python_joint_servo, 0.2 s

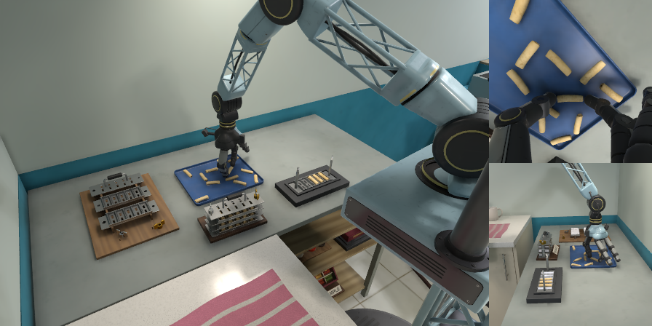R joints -24 56 -15 94 21 33 53, 748 164 848, -1 -1 -100, 57 -82 1, 51, tips 0 -38 176, 30 124 157, 0 36 178, -30 125 157. Torso joints 608. Base. Camera -162 745 1590, 67 -49 -56, -58 -82 1
arm.servo_j([-0.419, 0.984, -0.256, 1.633, 0.375, 0.582, 0.920])
arm.gripper.move(0.051)
arm.move_thumb(0.000, -0.038, 0.176)
arm.move_index(0.030, 0.124, 0.157)
arm.move_middle(0.000, 0.036, 0.178)
arm.move_ring(-0.030, 0.125, 0.157)
torso.move(0.608)
base.move(0.000, 0.000, 0.000)

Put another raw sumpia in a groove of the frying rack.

arm.gripper.move(0.041)
arm.move_thumb(0.000, -0.033, 0.176)
arm.move_middle(0.000, 0.031, 0.178)
arm.move_ring(-0.030, 0.124, 0.158)
